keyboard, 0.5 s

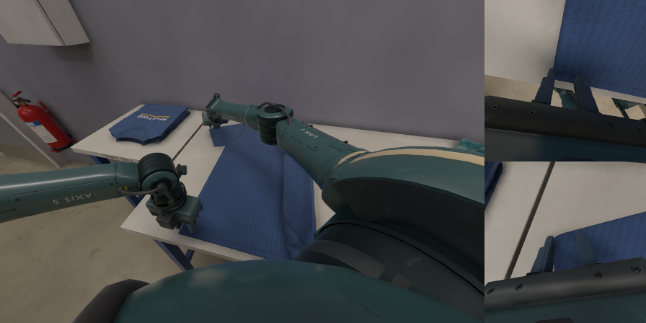R -140 423 727, -19 72 66, 97 2 25, 33. L -154 427 202, 0 100 0, 97 0 -24, 30. Base. Head -36 43. Camera 1276, 0 68 73, 100 0 0

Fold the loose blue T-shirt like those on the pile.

R> d1 f11 e1 L> d3 f12 s2
